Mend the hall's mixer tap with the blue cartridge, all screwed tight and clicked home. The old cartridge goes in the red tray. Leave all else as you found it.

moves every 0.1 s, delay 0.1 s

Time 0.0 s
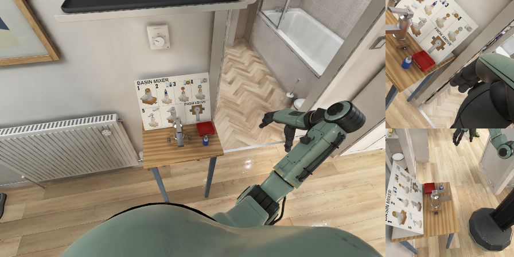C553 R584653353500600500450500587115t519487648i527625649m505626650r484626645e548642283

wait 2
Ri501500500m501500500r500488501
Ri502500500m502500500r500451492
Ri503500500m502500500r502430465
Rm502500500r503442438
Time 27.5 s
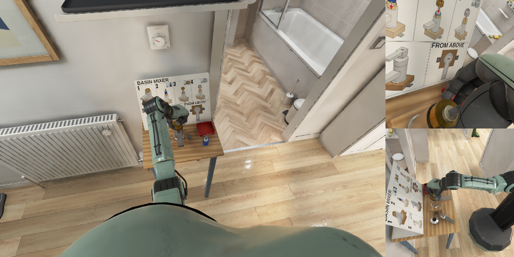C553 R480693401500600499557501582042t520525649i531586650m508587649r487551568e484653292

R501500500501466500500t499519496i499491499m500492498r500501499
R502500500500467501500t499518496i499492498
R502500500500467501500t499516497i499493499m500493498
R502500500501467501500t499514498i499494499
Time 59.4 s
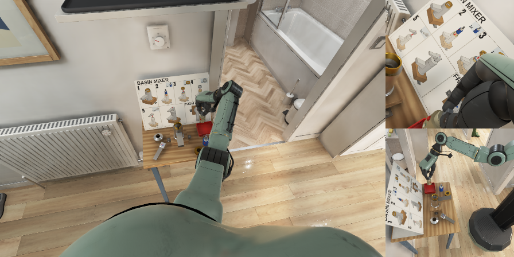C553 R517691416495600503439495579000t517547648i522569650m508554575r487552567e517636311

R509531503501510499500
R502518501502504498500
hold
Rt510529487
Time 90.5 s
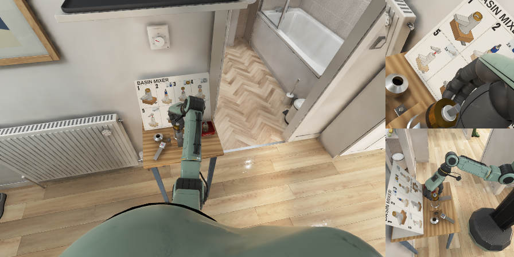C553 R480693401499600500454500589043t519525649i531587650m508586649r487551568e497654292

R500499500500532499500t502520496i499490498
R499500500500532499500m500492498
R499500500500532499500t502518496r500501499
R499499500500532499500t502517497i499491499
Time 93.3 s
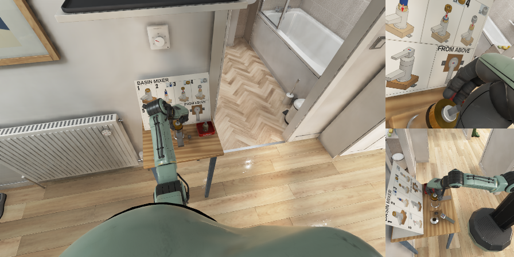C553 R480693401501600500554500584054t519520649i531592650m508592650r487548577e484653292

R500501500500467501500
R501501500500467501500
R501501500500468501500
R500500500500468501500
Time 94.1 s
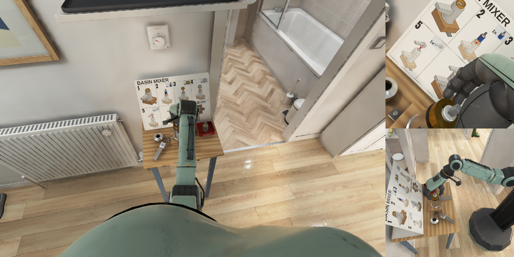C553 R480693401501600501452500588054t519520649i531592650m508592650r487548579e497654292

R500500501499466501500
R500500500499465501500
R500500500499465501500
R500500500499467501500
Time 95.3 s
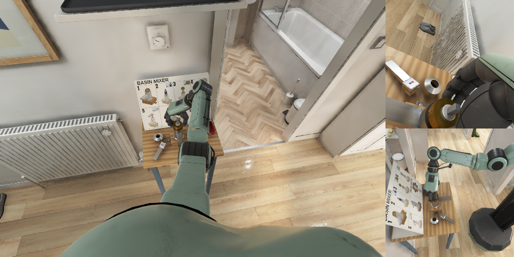C554 R480693401500600500402500521042t518526648i530587650m508587649r487548578e503636314

R499499499500532501500t504527493i499487497m499488496
R499499499500533500500t505525494i498487497r500500497
R498499499500534500500t505522495i498488498m500490498r500500497
R498499499501535500500t505518496i499490498m500492498r500500497
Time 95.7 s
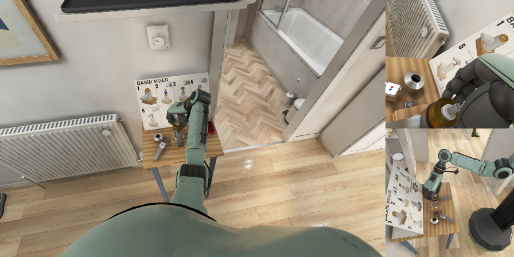C554 R481693401500600500425500566041t517526648i531587650m508586649r487548574e500648300

R498499500501535500500t504515497i499492499m500494499r500501497
R498499500500534500500t504512498i499493499m500495499r500501497
R498499500500533500500t504511498i499494499m500496499r500501497
R498500500501533500500t503510499i499494499r500501497
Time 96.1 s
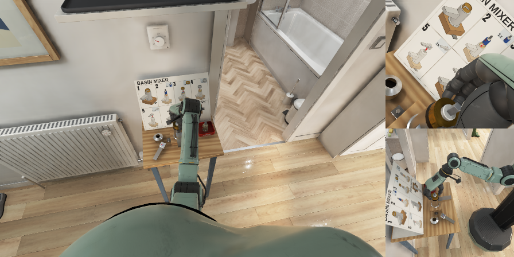C553 R481693401499600499467500594042t518525649i531587650m508586649r487550570e496655290

R498499500501533499500t503509498i499495499m500497499
R498499500500533499500r500502499
R498500500500533500500
R498499501500533500500t503513498i499493499m500496499
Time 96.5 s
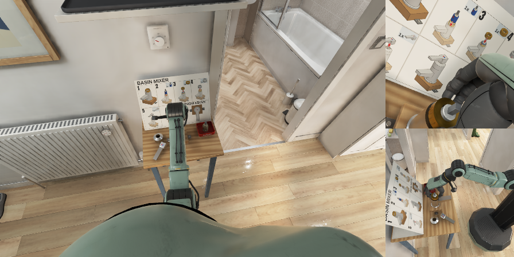C553 R481693401499600500517500599042t519525648i530587650m508586649r487552568e490656287

R498499501500533499500t504519496i499491498m500493498
R498499501500534499500t504521496i499489498m500492498
R498499501500535500500t504520496i499490498
R498499501500536500500t504519496m500493498
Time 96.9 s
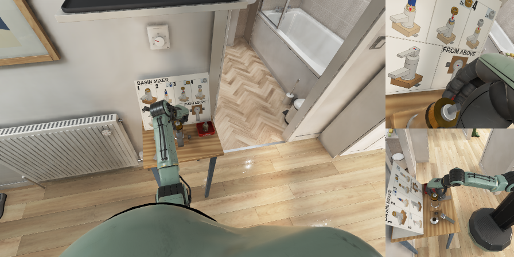C553 R481693401499600500563501577041t519526648i531587650m507585649r487552568e484653292

R499499502500537499500t504517497i499491499m500494499
R499499502500537499500t503516498i499492499m500495499
R499499502500535500500t503515498i499493499
R499499502499533500500t503512498i499494499m501497499
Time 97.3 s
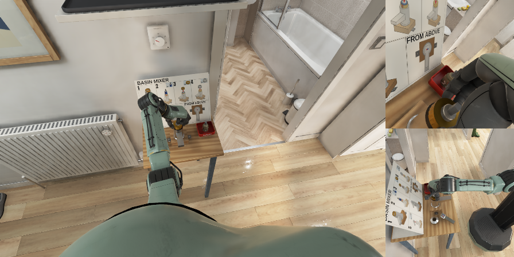C553 R481693401499600501594500533042t518525649i530587650m507585650r487552568e477643304

R499499502499532500500t503509498i500496499m501497499
R499500502500529500500t501504500i500498500m500499500
R500499502500525500500t501500500i499500500m499500500
R500499501500510500500t501500500i500501500
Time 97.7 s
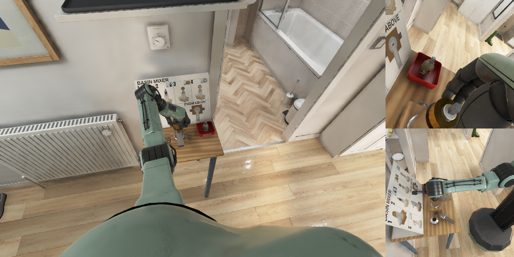C553 R480693401500600501599500490044t517524649i531587650m507587650r487552568e473629317

R500500501500490500500t501500500i500501500m500501500
R500500500500478500500t501500500i500501500
R500499499500473500500t500498500i500502500m500502500
R500500499500470499500t501495500i500505500m500505500r500499502
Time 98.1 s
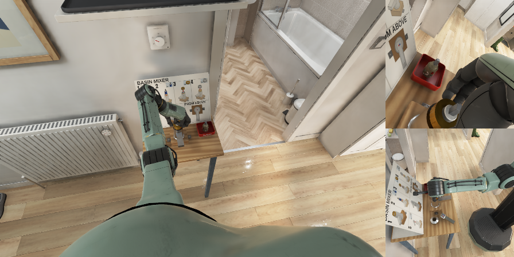C553 R480693401499600500599501517047t518523649i530589650m507588650r487552568e475638309

R500500500500470499500t501496500i500504500m501505500r500498506
R500501500500467500500t501498500i500502500m501502500r500499506
R501501500501464501500r500499507
R501500500501463501500r500499506
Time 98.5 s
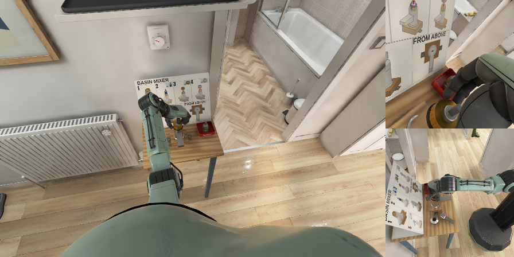C554 R480693401500600500578500563054t519520649i530593650m508592650r487550575e481650296

R500500499501465500500
R500500500501466500500r500499502
R500501500500467501500r500499501
R500501500500467501500
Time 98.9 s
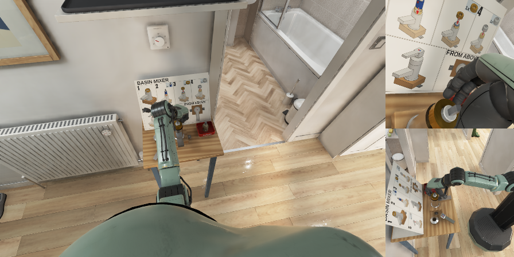C553 R480693401501600500535500594054t519519649i530593650m508592650r487548579e488655288

R500500500500468501500
R500500500500468501500
R500500501500468501500
R500500501500468501500
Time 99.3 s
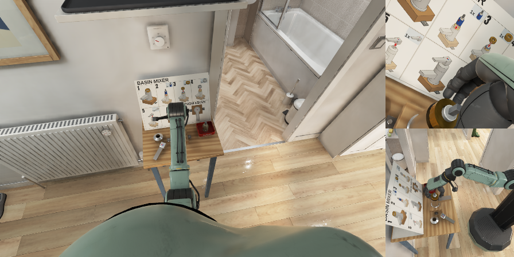C553 R480693401501600500485500599054t519519649i530593650m508592650r487548579e493656288

R500501500500468501500
R500501500500468501500
R500500500499467501500
R500500500499465501500
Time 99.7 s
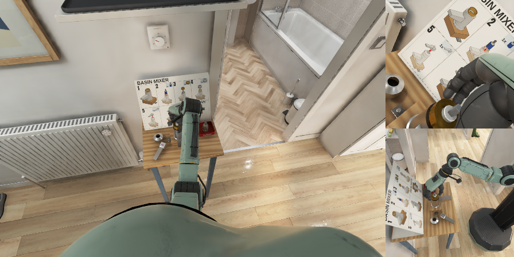C553 R480693401501600501439500580054t519519649i530593650m508592650r487548579e498652295

R500499501499465501500
R500499501499466501500
R500500500499467501500
R500499499499469501500
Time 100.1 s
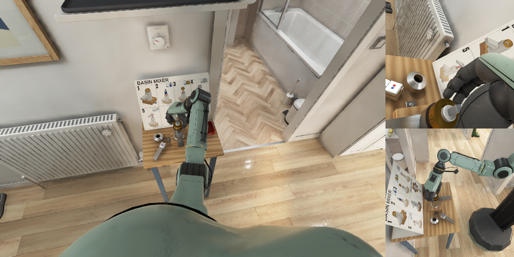C554 R480693401500600501408500538054t519519649i530593650m508592650r487548579e502642308

R500499499499470500500t501503500i500496500m500497500
R500499500499473500500t501505500i500494500m500495500
R500499500499479500500t500505500i500494500m500495500
R500499500499489500500t500505500
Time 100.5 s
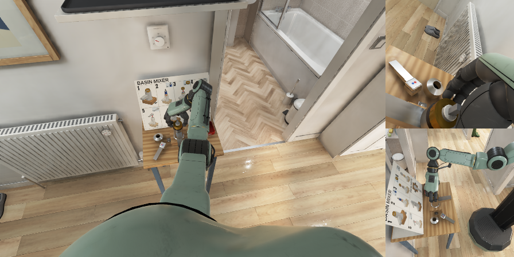C554 R480693401500600500400500499046t520523649i530588650m508588650r487548579e503627321

R500499500500497500500t500509499i500495499m500496499r500500499
Rt501522495i499489497m500491497r500500497
Rt502529492i499485496m499487495r500500496
Rt502523494i499488497m500490496r500500496
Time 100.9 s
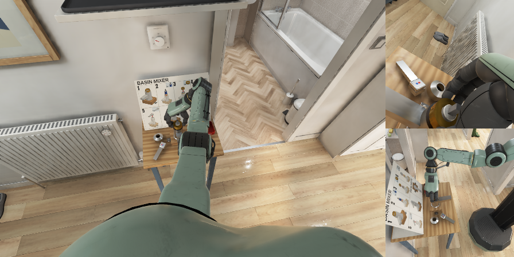C553 R480693401500600500400500496041t519526649i531586650m508586649r487548577e503626322

Rt502520496m500490498r500500497
R499498499t501517496i498490498m500492498r500500497
Rt501515497i499491498m500493498r500500497
Rt501512498i499493499m500494499r500501497
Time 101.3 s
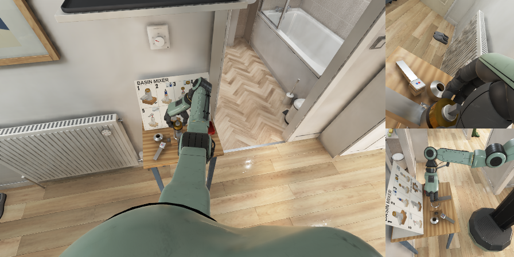C554 R480693401500600500400500496042t519525649i531586650m508586650r487548572e503626322

Rt501510498i499494499m500496499r500501497
Rt501508498i499495499r500501497
Rt501507499i499496499m500497499r500501498
R500499500500507500500r499502499
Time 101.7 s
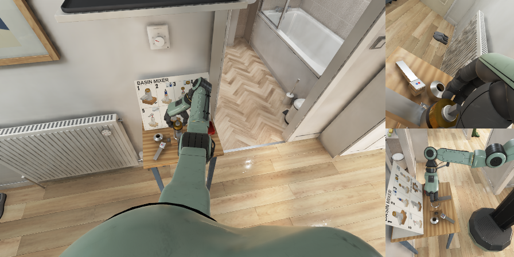C554 R480693401500600500400500496043t519524648i531586650m508586650r487549569e503626322

R500498500500517500500t501512498i499494499m500496499
R500498499500525500500t502515498i499492499m500494499r500501499
R500499499500529500500m500494498
R500499500500531500500
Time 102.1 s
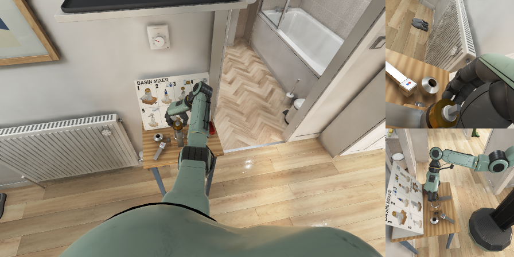C554 R480693401500600500405500530042t519525649i531586650m508586650r486551568e503639311

R499499500500532500500t502511498i499494499m500495498
R499499499501533500500t501508499i499495499m500497499
R500499499501534500500t501506499i500496499m500498499
R499499499500535500500t501504499i500497499r500500502
